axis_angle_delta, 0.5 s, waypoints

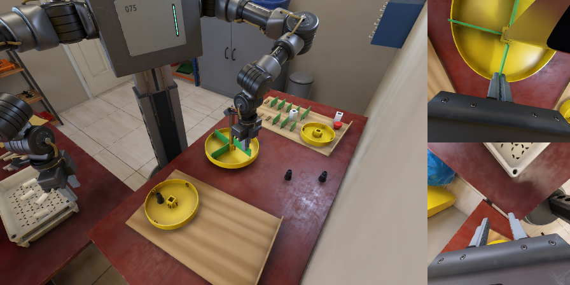R 382 -423 150, 0 0 -100, -97 22 0, 42. L 461 167 93, 1 0 -100, -15 99 0, 2. Base. Camera 938 -217 679, -65 34 -68, 50 87 -5

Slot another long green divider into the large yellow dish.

right position: 0.0 0.0 0.0
left position: 0.0 0.1 -1.1; gripper: 0.0
base: 0.0 0.0 0.0
